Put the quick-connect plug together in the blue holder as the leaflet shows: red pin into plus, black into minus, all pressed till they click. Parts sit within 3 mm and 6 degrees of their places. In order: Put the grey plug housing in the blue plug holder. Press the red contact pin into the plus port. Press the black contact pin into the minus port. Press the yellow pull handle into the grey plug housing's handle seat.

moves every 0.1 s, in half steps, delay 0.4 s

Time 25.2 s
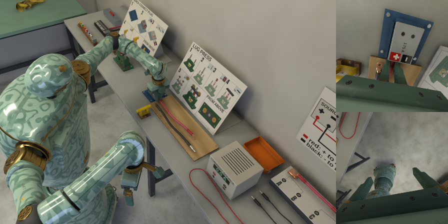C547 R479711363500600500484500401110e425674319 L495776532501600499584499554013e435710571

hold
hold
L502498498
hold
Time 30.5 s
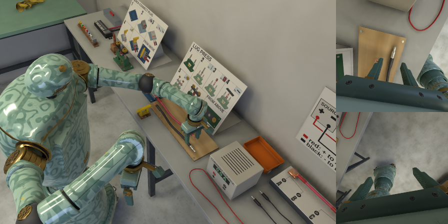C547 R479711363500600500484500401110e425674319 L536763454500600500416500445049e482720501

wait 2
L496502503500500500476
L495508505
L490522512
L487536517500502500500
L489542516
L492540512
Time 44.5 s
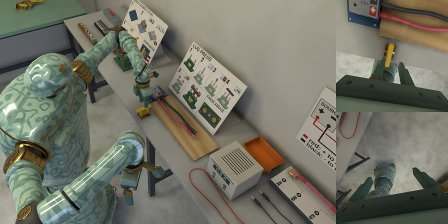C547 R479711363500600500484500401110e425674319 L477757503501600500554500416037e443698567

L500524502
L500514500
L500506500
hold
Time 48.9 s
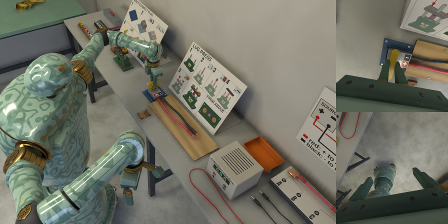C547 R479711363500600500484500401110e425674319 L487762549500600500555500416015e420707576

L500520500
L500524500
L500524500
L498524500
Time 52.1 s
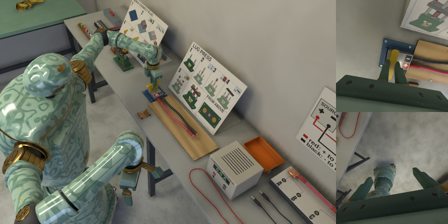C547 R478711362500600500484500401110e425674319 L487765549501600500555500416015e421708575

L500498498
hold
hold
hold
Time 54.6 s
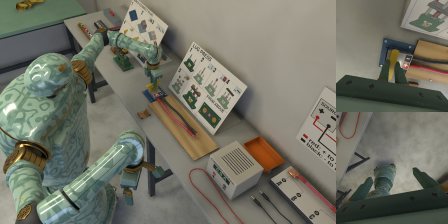C547 R479711363500600500484500401110e425674319 L487765549500600500555499416015e420708576

L498500500
L498498500
L498494500
L498488500
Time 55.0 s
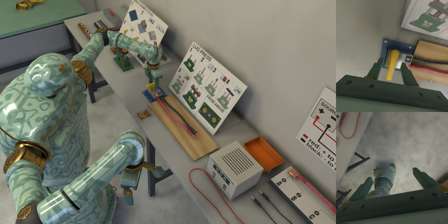C547 R479711363500600500484500401110e425674319 L487766549500600500555499416050e420708576

L498466500
L495442497500500502540
L486424492500500502540
L479414488500500500540
L475416484500500500521
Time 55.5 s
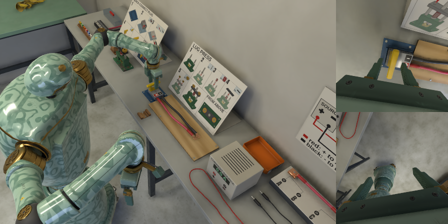C547 R479711363500600500484500401110e425674319 L487764549500600500555499416050e420708576

L475430484
L484456491
L493478495500500502500
hold
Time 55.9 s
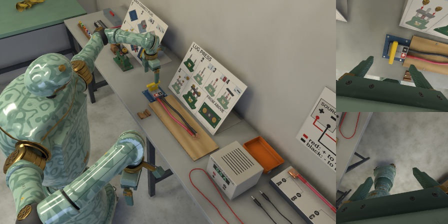C547 R479711363500600500484500401110e425674319 L484747547501600499555499416110e419706576

L498498498
hold
hold
hold
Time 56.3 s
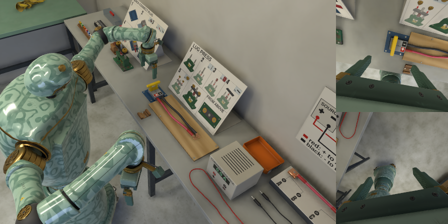C547 R479711363500600500484500401110e425674319 L481738545500600500554499416110e419705576

hold
hold
hold
hold
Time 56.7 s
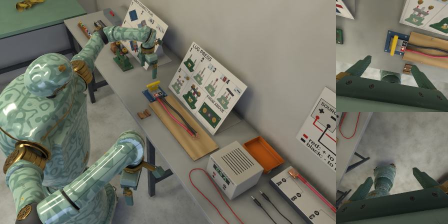C547 R479711363500600500484500401110e425674319 L481738545500600500555500416110e419705576

hold
hold
hold
hold
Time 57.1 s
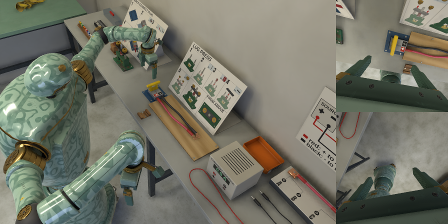C547 R479711363500600500484500401110e425674319 L481738545500600500555500416110e419705576

done
